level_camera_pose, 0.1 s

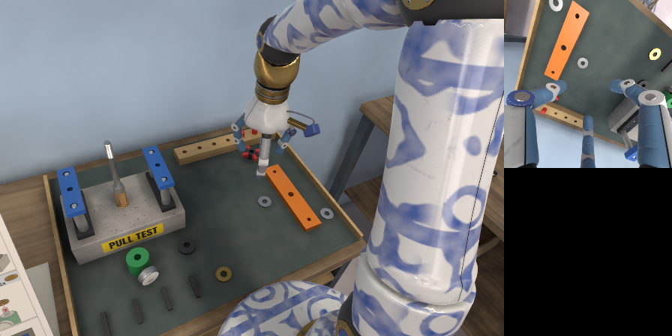R 76 502 512, 1 100 0, -88 1 -47, 73, tips 0 -45 146, 39 22 147, -38 22 146. Base. Camera 1453, 8 73 68, 99 -11 0
R519626378501600500412501453073t500500500i500500500m500500500 B500500500

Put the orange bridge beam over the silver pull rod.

R530633380501600500412501453073
